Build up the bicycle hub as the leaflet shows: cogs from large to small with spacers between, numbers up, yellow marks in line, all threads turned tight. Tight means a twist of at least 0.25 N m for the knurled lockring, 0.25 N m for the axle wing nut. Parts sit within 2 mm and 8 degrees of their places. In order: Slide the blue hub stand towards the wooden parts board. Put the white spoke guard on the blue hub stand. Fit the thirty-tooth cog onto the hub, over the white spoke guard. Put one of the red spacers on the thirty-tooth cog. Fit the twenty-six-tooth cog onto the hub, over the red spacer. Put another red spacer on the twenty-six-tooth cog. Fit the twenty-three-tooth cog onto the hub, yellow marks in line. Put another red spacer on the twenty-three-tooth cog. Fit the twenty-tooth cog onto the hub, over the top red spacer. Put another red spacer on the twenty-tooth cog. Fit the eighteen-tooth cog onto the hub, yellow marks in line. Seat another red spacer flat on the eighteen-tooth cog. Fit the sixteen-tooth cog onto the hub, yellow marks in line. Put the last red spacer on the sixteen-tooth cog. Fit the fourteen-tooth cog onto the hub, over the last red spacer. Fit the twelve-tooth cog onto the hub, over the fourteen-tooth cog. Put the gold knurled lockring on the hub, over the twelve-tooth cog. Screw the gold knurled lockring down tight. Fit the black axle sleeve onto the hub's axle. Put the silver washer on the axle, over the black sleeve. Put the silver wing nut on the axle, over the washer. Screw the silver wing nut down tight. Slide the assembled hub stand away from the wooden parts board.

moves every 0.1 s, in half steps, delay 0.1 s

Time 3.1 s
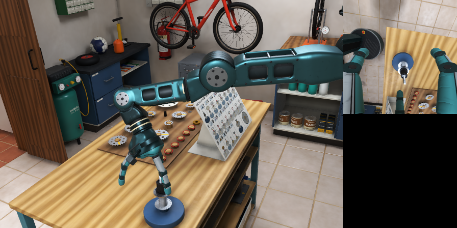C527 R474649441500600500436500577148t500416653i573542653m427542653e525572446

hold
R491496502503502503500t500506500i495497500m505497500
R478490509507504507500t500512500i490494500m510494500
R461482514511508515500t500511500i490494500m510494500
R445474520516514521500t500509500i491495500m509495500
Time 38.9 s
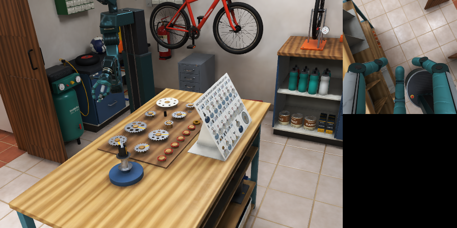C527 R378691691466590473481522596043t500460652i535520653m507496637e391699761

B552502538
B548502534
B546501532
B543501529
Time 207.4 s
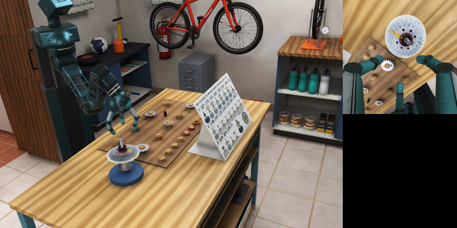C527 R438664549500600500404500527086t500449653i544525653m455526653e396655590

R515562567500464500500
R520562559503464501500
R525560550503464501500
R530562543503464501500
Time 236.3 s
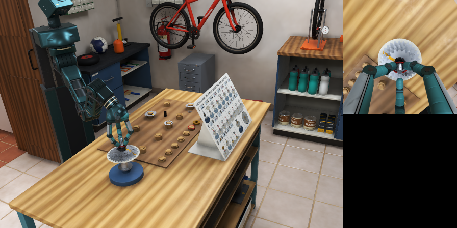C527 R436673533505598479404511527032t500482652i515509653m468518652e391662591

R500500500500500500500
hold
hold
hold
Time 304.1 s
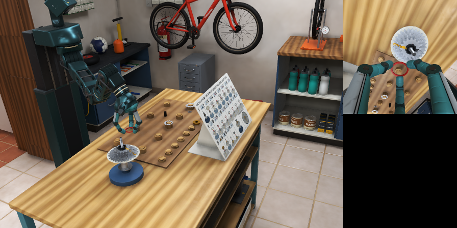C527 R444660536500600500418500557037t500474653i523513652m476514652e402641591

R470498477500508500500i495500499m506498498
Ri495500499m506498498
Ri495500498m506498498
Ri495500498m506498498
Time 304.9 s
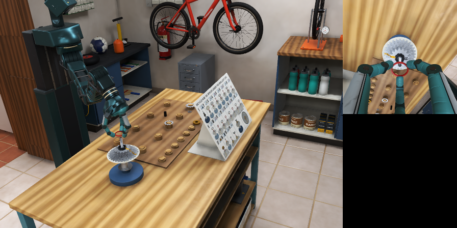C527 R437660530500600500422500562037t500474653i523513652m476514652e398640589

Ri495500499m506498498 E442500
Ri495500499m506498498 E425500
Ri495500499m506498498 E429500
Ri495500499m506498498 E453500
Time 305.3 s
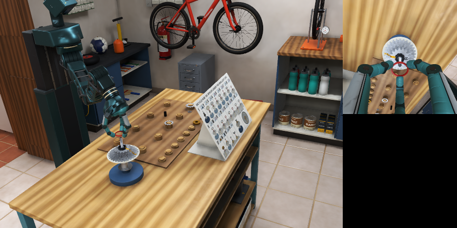C527 R437660530500600500422500562037t500474653i523513652m477514652e398640589

Ri495500499m506498498
Ri495500499m506498498
Ri495500499m506498499
Ri495499499m506499499
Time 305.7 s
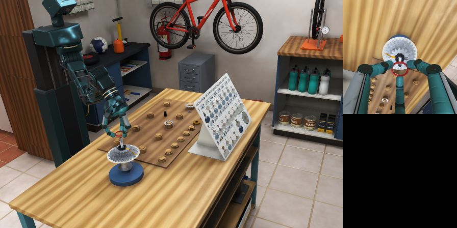C527 R437660530500600500422500562037t500474653i523513652m477514652e398640589

Ri495499499m506499499
Ri495500499m506498498
R500504500i495500499m506498498
R500524500i495500499m506498498
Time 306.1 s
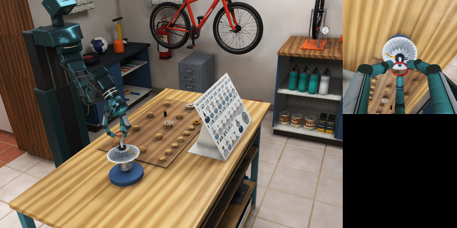C527 R437660530500600500422500562037t500474653i523513652m476514653e398640589

R500544500i495500498m506499498
R500550500i495499498m506499498
R500546500499500498500i495499498m506499498
R500540500i495500499m506499498
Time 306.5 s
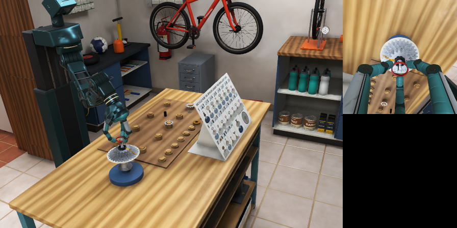C527 R437667530500600500422500562037t500474653i523513652m476514653e397645590

R500532500i495500499m506499498
R500520500i495500499m506499498
R500510500i495500499m506499498
Ri495499499m506499498
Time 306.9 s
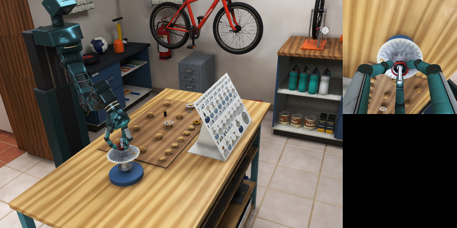C527 R437674530501600500422501562037t500474653i523513652m476514652e396650591

Ri495499499m506499498
Ri495499498m506499498
Ri495499498m506499498
Ri495499498m506499498
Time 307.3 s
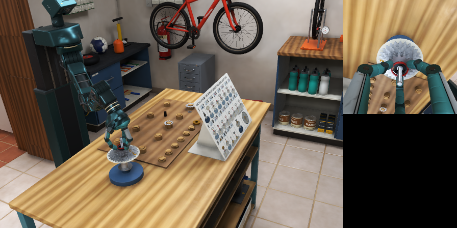C527 R437675530501600500422501562037t500474653i523513652m476514652e396651592

Ri495500499m506499498
Ri496500499m506499498
Ri496500499m506499498
Ri495499499m506499498
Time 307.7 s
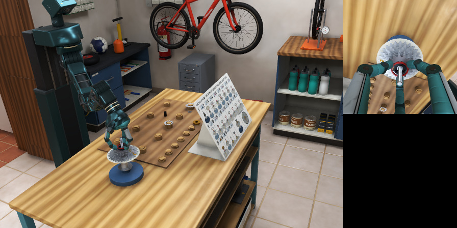C527 R437675530501600500422501562037t500474653i523513652m476514652e396651592

Ri495499499m506499499
Ri495499499m506499499
Ri495499498m506499498
Ri495499499m507499498
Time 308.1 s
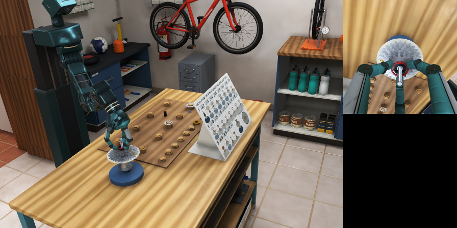C527 R437675530501600500422501562037t500474653i523513652m476514653e396651592

R501502502i495500499m507499498
R501504502i496500499m506499498
R500504500i495499498m506499498
Ri495499498m506499498
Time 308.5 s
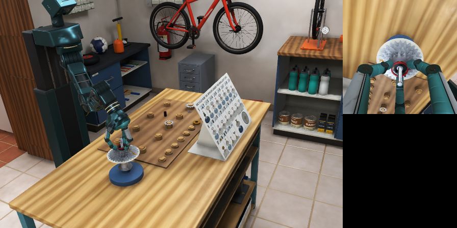C527 R437675530501600500422501562037t500474653i523513652m476514652e396651592

Ri495499498m506499498
Ri496500499m506499498
Ri496500499m506499498
Ri496500499m506499498
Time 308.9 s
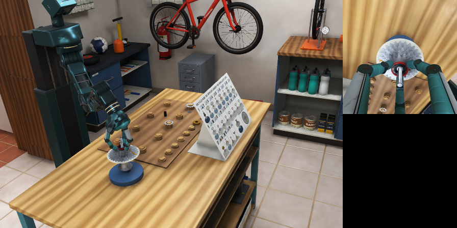C527 R437676530501600500422501562037t500474653i523513652m476514652e396651592

Ri495499499m506499498
Ri495499499m506499499
Ri495499499m506499499
Ri495499498m506499498
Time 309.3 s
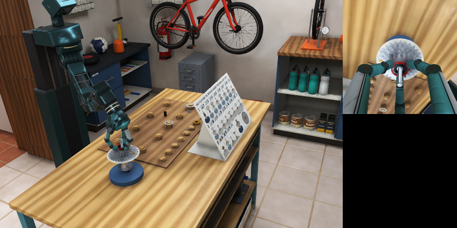C527 R437676530501600500422501562037t500474653i523513652m476514652e396651592

Ri495499499m507499498
Ri495499499m507499498
Ri496500499m506499498
Ri495499498m506499498
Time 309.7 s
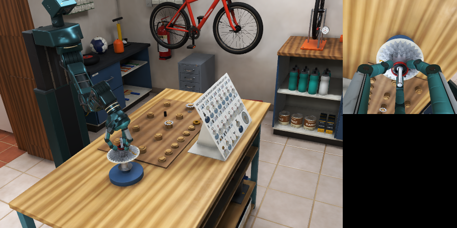C527 R437676530501600500422501562037t500474653i523513652m476514652e396651592

Ri495499498m506499498
Ri495499498m506499498
R498502501i496500499m506499498
Ri496500499m506499498
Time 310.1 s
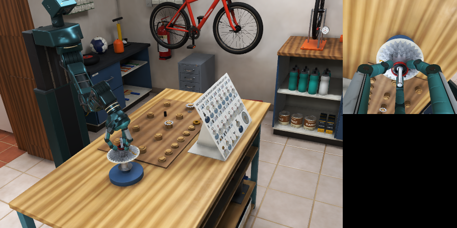C527 R437676530501600500422501562037t500474653i523513652m476514652e396651592

Ri496500499m506499499
R500500500501500502500i495499499m506499499
Ri495499499m506499499
Ri495499499m506499498
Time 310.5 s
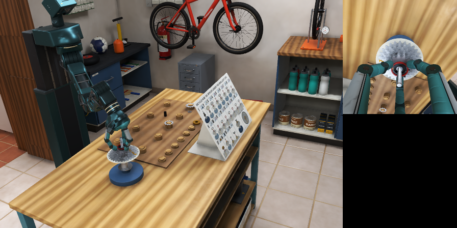C527 R437676530500600500422500562037t500474653i523513652m476514653e396651592

Ri495499498m506499498
Ri495499498m506499498
Ri495499498m506499498
Ri496500499m506499498
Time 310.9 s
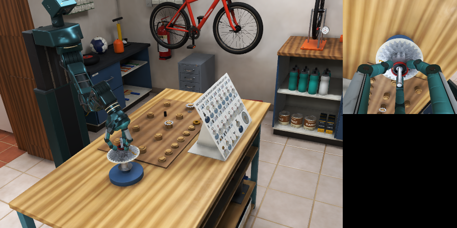C527 R437676530500600500422500562037t500474653i523513652m476514653e396651592

Ri496500499m506499498
Ri496500499m506499498
Ri495499499m506499498
Rt500502499i497500499m504500499
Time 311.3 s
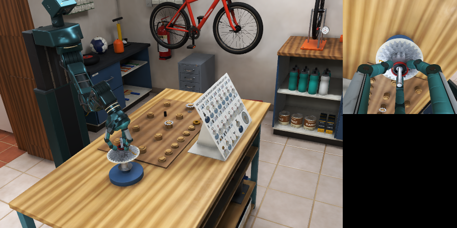C527 R437676530500600500422500562037t500474653i523513652m476514652e396651592

Rt500501500i499500500m501500500
Rt500499500i501500500m499500500
R501500502500498500500t500498500i501501500m499501500
Rt500498500i502501500m498501500
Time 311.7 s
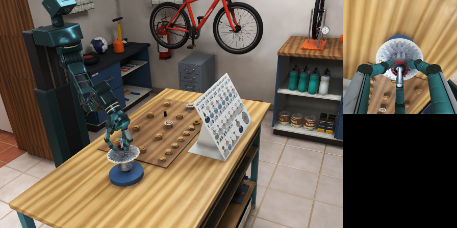C527 R437676530500600500422500562038t500473653i524514652m476514653e396651592

R500502500t500497500i502501500m498501500
Rt500495500i504502500m496502500
Ri504502500m496503500
Rt500496500i504502500m496503500
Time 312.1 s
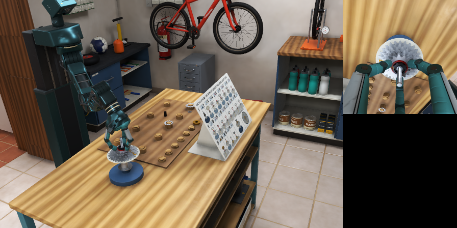C527 R437676530500600500421500561043t500470653i525515652m474515652e396651592

Rt500499500i504502500
Rm497502500
R500496500t500497500i506504500m494503500
R500476500t500491500i511507500m489506500
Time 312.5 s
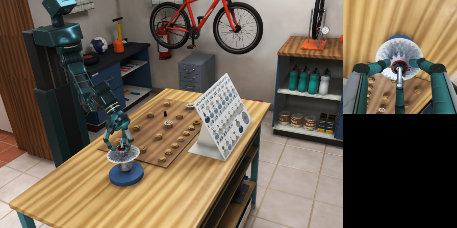C527 R437676530500600500421500561052t500467653i530517652m470517652e396651592

R502454499t500490500i509505500m491505500
R503432501i505503500m496502500
R511424508500496500500i501500500
R539442525500490500500
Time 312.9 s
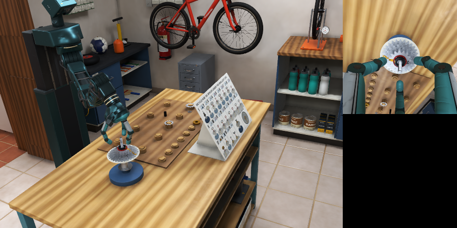C527 R437665530500600500421500561072t500457653i539522652m461522652e397645590

R570468544500486500500
R585486556500482500500
R588496562500480500500
R585500565500480500500
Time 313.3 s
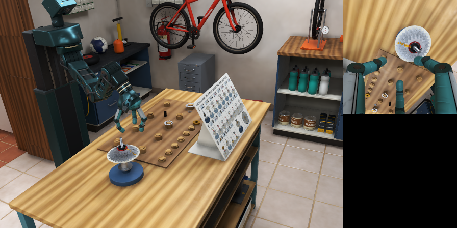C527 R452658540500600500414500551072t500457653i539522652m462522652e405639593

R582500569500480500500
R580500572500480500500
R577500576500480500500
R575500577500480500500
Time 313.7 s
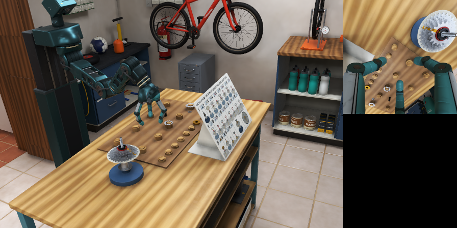C527 R470658555500600500408500538071t500457653i539522652m462522652e415638600

R572500579500480500500
R567502583502480499500
R564504585501480497500
R561508588499480498500
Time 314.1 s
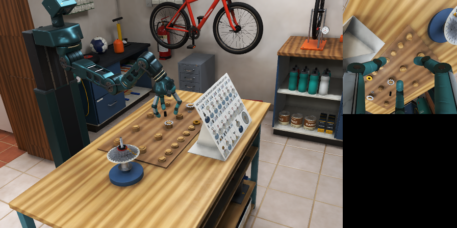C527 R485659573500600500403500524071t500457653i539522652m462522652e424638610

R557512590500482500500
R555518591500482500500
R551522591502480499500
R545526592502480499500
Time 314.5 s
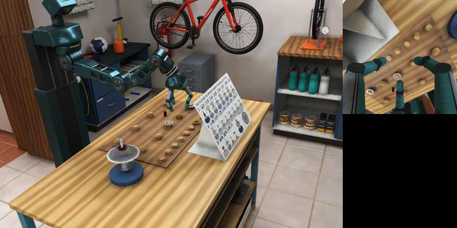C527 R498662593500600499400500509071t500457653i539522652m462522652e431639620

R541530593500482500500
R539532594500482500500
R536534596500482500500
R531536596500482500500
